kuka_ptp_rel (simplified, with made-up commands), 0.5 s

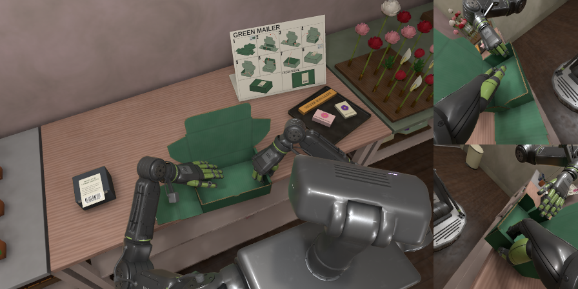R joints 34 28 -32 106 72 -93 -50, 408 -99 861, 5 -2 -100, -12 99 -3, 4, tips 18 37 123, 23 57 124, 6 55 123, -10 43 54, -22 41 51. L joints 36 34 -25 106 77 -95 -38, 431 151 906, -1 1 -100, -14 99 1, 29, tips 56 -104 75, 27 -143 97, 5 -152 104, -17 -145 97, -40 -123 85. Torso joints 407. Base. Camera -68 207 1806, 58 -17 -80, -35 -93 -6

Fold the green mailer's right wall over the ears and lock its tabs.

R: PTP_REL {A1 1.02, A2 -0.31, A3 -0.31, A4 -1.77, A5 0.98, A6 -0.74, A7 -2.10}
R: GRIP(0.6)
L: PTP_REL {A1 -0.06, A2 0.03, A3 0.05, A4 0.15, A5 -0.01, A6 -0.02, A7 0.06}
L: GRIP(28.5)
L: SET_middle({middle_x 0.0, middle_y 0.5, middle_z 0.1})
